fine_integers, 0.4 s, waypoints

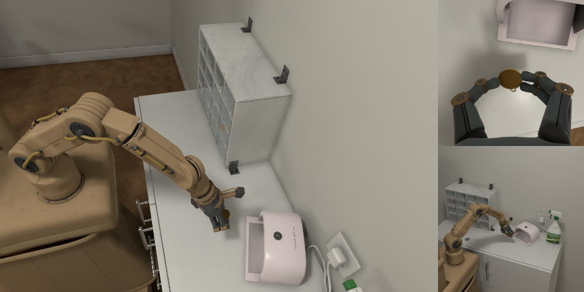R 468 -191 68, 41 -11 -91, -20 -98 3, 28, tips 0 -23 109, 10 20 109, -10 19 109. Camera 308 -498 766, 24 60 -76, 96 -28 8
46829,-19087,6811,29854,-2964,6546,2803,0,-2291,10903,967,1986,10941,-967,1918,10935

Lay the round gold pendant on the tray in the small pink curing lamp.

50556,-25777,5757,28816,-5472,8060,1392,0,-1347,10447,967,1245,10671,-967,1178,10623
